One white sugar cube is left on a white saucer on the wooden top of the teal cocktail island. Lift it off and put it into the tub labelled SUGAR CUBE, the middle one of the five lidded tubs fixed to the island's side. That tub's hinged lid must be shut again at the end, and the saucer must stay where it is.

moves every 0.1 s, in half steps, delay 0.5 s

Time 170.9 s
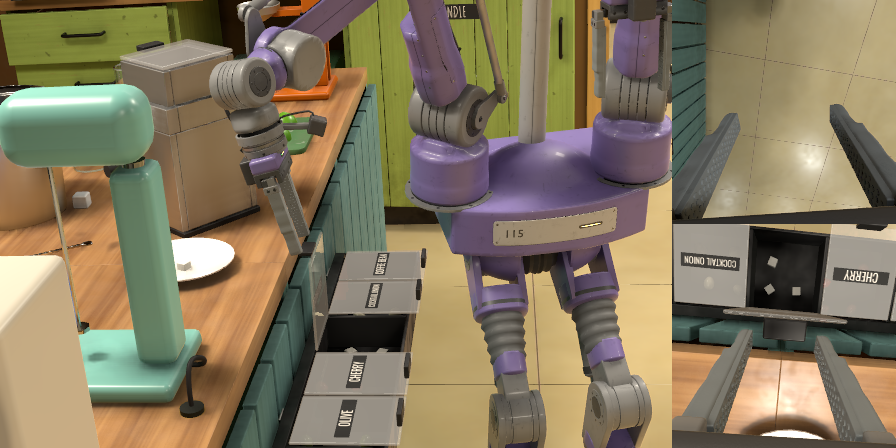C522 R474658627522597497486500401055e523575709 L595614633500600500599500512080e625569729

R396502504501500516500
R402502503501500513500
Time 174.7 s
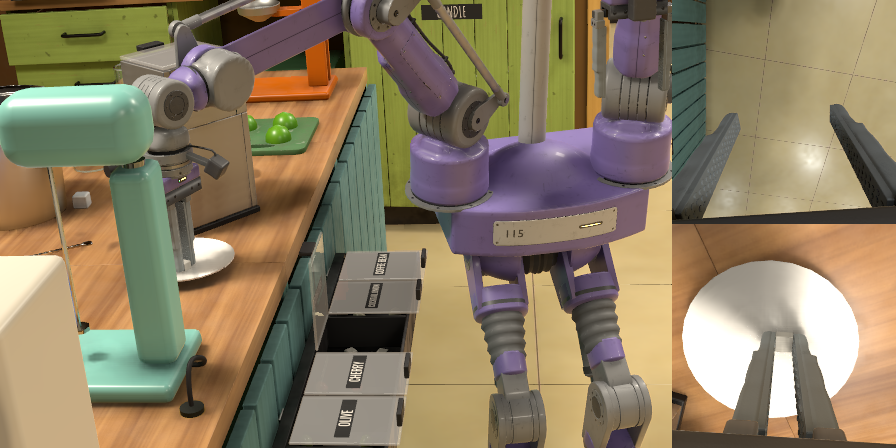C522 R432664625500600500446500416014e505589698 L595614633500600500599500512080e625569729

R586478493500488500500
R602492492500488500500
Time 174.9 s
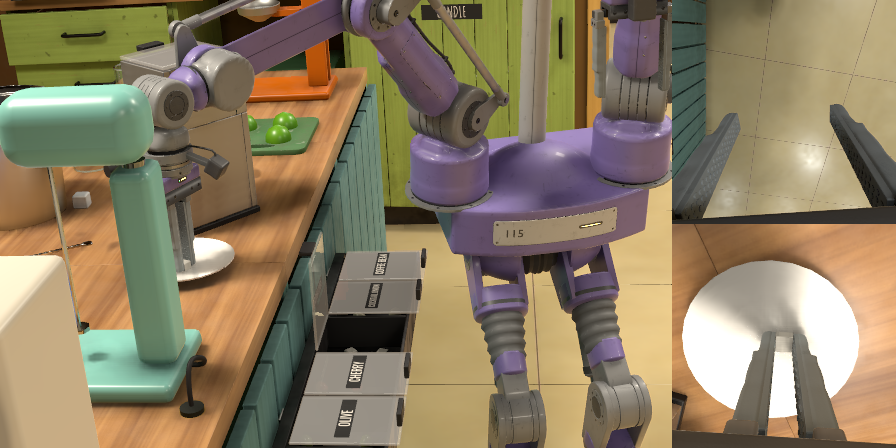C522 R432664625500600500446500416014e505589698 L595614633500600500599500512080e625569729

R609498492500486500500
R611500494501486498500
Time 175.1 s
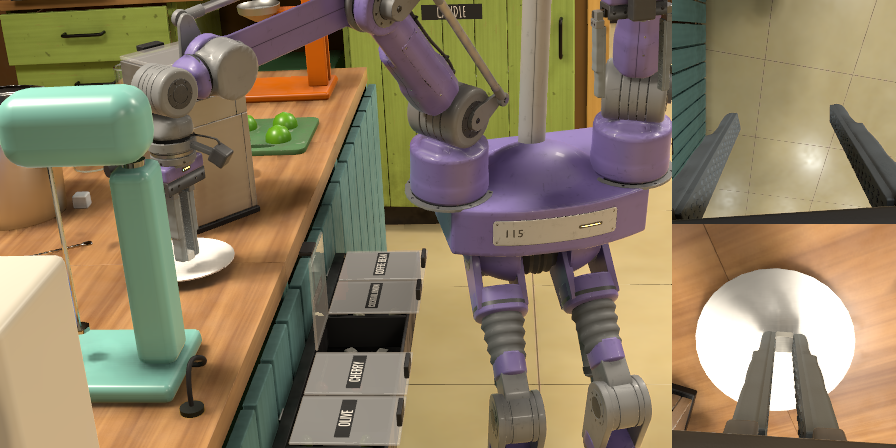C522 R435659625500600500447500415014e507587699 L595614633500600500599500512080e625569729

R611500494501486498500
R609500492501486498500
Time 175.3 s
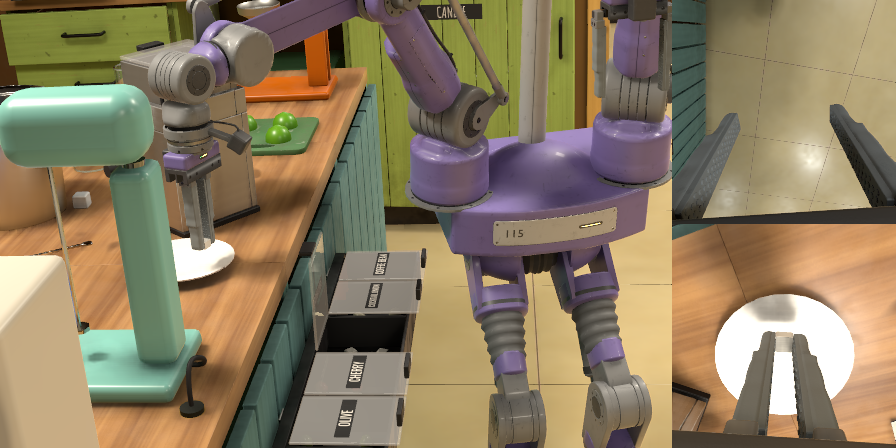C522 R442655625500600500451500413014e511584701 L595614633500600500599500512080e625569729

R609502492498486499500
R603508493498488499500
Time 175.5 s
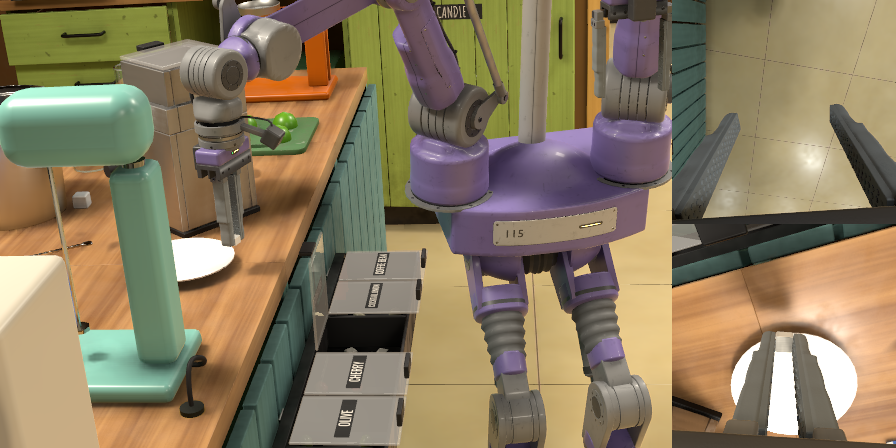C522 R454655624499600500455499411014e517579704 L595614633500600500599500512080e625569729

R585528495501488498500
R561552495501488498500
